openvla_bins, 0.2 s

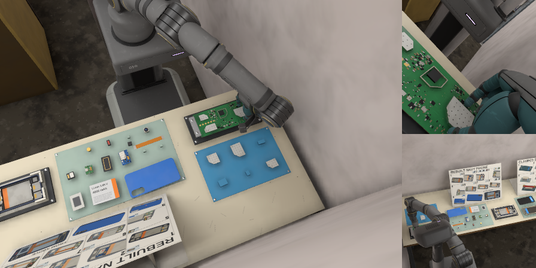R 128 -73 949, -4 37 93, -35 -87 34, 22, tips 13 15 104, 12 63 106, 5 37 62. Base. Camera 879, 4 -38 -93

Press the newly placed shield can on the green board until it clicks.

128 127 128 128 127 127 49 128 129 128 128 127 128 128 128 128 128 128 128
